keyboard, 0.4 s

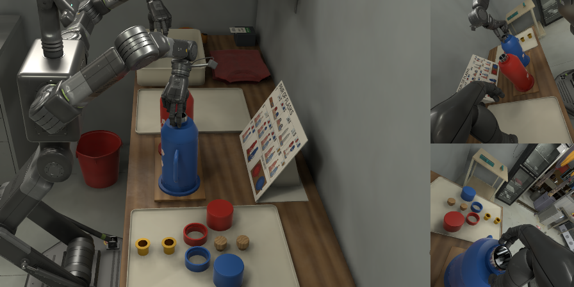R -82 888 1434, 0 100 0, -23 0 -97, 59, tips 15 9 124, 24 83 125, 5 83 125, -10 43 56, -22 42 51. L -201 810 1922, 0 100 -1, -51 0 86, 75, tips 15 -2 125, 24 -93 126, 6 -92 125, -10 -40 66, -22 -39 60. Base. Camera 1181, 2 57 82, 100 -4 0

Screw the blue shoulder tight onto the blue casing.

R> d13 r38 s3 i1 q20 l4 z16 thumb 0 -3 0 index 0 3 0 middle 1 4 0 ring 0 -1 4 little 0 -2 4 L> d7 f2 s31 z3 thumb 0 2 0 index 0 -1 0 middle 0 -1 0
